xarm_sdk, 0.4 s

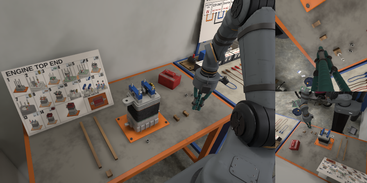R 418 -326 71, 0 0 -100, 97 25 0, 11. Base. Camera 36 242 684, 65 -39 -65, -50 -87 2
arm.set_servo_cartesian([418.5, -326.2, 71.4, 179.8, 0.1, 104.7])
arm.set_gripper_position(76)
base.move(0.0, 0.0, 0.0)

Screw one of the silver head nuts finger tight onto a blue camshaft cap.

arm.set_servo_cartesian([451.8, -267.2, 138.8, 180.4, -0.4, 112.2])
arm.set_gripper_position(0)
base.move(0.0, -0.1, 0.0)
